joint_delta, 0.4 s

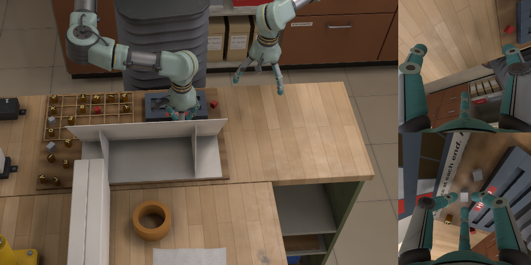R joints 87 12 -97 89 -124 99 57, 502 -3 900, 0 0 -100, -98 19 0, 30, tips 0 -23 146, 20 11 147, -20 11 147. L joints 104 53 -103 115 -115 102 -60, 443 261 990, 0 0 -100, 0 -100 0, 142, tips 0 82 147, 71 -41 147, -71 -41 147. Torso joints 375. Base. Camera 1572 -191 2214, -60 14 -78, 19 98 2

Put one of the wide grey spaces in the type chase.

R480496493490489484505501t500500501i500500500m500500500 B500500500
